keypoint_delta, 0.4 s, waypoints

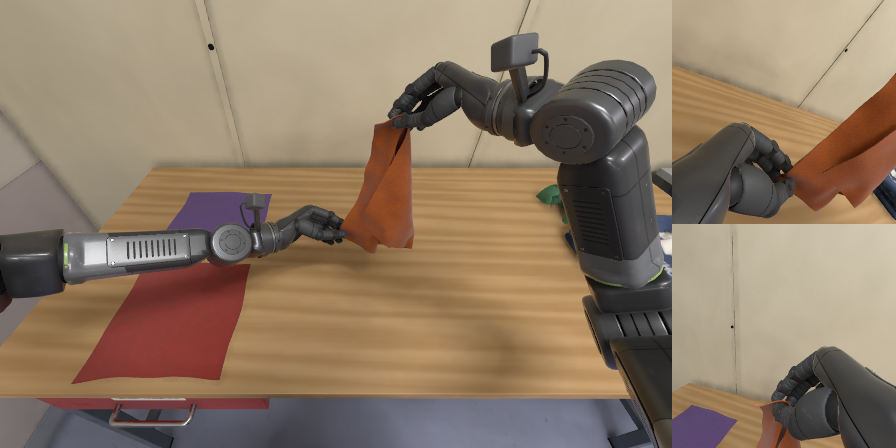R 95 181 419, -66 66 35, 1 -46 89, 0, tips 15 43 123, 21 55 126, 4 54 125, -13 49 122, -27 51 109. L 12 418 415, 94 34 -10, -10 -2 -100, 0, tips 15 -45 122, 22 -57 125, 4 -53 123, -13 -52 122, -28 -53 109. Base. Head 0 41. Camera 1397, 0 69 73, 100 0 0

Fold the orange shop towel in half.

R527519500483481499485481499t501504499i499494498m500499499r500500500l500500500 L463444500471554499471555499t502485493i499511496m500502499r500500500l500500500 B500500500
